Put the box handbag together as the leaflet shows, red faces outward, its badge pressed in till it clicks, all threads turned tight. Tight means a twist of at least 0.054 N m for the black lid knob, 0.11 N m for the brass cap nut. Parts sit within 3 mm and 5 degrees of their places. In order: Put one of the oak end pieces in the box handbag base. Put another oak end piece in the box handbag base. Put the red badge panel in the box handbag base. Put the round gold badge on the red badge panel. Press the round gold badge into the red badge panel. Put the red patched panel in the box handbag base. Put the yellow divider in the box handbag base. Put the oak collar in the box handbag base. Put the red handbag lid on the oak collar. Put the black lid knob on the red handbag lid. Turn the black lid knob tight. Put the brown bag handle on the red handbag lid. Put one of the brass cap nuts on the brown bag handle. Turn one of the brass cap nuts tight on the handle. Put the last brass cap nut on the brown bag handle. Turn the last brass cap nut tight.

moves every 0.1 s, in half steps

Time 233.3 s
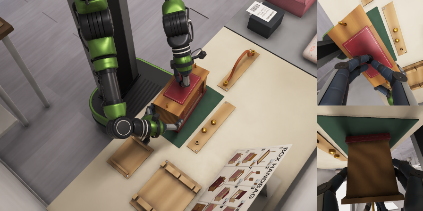C560 R494791409543559569415500553094t500445646i512556647m488556647e441705447 L508766431500600501528501404005t500511646i512489648m488490646e496703533

hold
Li500501499
hold
Li500501499
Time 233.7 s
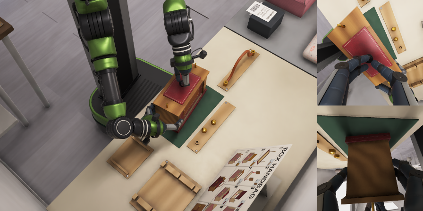C560 R494791409543559569415500553094t500445646i512556647m488556647e441705448 L509765431500600500525500403004t500511646i512490647m488490646e496703534

hold
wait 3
L501500504500458500500
L501502504500416500500
L501500504500380500500
